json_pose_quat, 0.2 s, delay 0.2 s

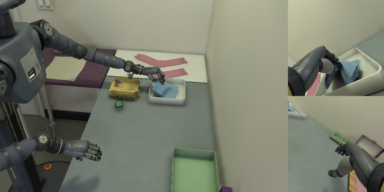R 400 -207 107, 33 21 -92, 91 17 37, 72, tips 15 3 124, 21 90 125, 4 90 125, -13 91 122, -27 91 109. L 670 426 81, 64 -7 -77, -77 -1 -64, 1, tips 15 -35 126, 22 -51 126, 4 -52 127, -13 -48 122, -28 -49 109. Base. Camera 718 -981 1042, -9 79 -60, 99 12 1
{"right": {"position": [0.400, -0.207, 0.107], "rotation": [0.065, 0.616, 0.761, 0.190], "gripper": 0.072, "thumb": [0.015, 0.003, 0.124], "index": [0.021, 0.090, 0.125], "middle": [0.004, 0.090, 0.125], "ring": [-0.013, 0.091, 0.122], "little": [-0.027, 0.091, 0.109]}, "left": {"position": [0.670, 0.426, 0.081], "rotation": [0.216, -0.659, 0.669, -0.266], "gripper": 0.001, "thumb": [0.015, -0.035, 0.126], "index": [0.022, -0.051, 0.126], "middle": [0.004, -0.052, 0.127], "ring": [-0.013, -0.048, 0.122], "little": [-0.028, -0.049, 0.109]}, "base": [0.000, 0.000, 0.000]}

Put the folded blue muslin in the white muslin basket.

{"right": {"rotation": [0.064, 0.615, 0.762, 0.190], "thumb": [0.015, 0.004, 0.124], "ring": [-0.012, 0.091, 0.122], "little": [-0.027, 0.093, 0.108]}, "left": {"position": [0.676, 0.429, 0.063], "rotation": [0.188, -0.670, 0.675, -0.245], "gripper": 0.000, "thumb": [0.017, -0.058, 0.118], "index": [0.020, -0.039, 0.122], "middle": [0.004, -0.045, 0.123]}}
